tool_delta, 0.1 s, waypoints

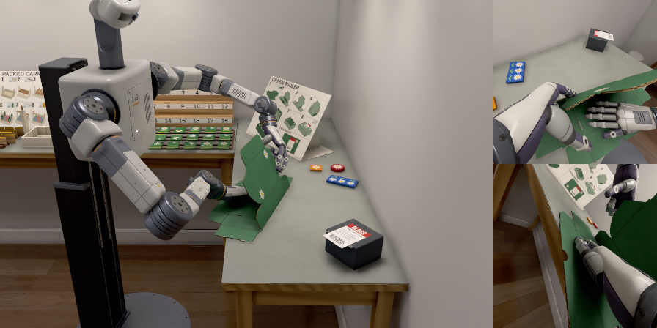R -28 832 1460, 29 95 9, 67 -26 70, 30, tips 55 104 75, 26 144 97, 5 153 102, -17 145 97, -40 123 85. L 68 687 1571, -46 75 -48, -86 -23 46, 96, tips 15 12 123, 24 -99 126, 7 -107 126, -10 -40 66, -21 -39 59. Base. Camera 1594, 0 40 91, 100 0 0

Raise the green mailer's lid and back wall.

R502493510507500498485t500500500i501487512m504492508r499501500l500500500 L483530530503473519500t500500500i500501500m499500499r500500500l501501501 B500500500
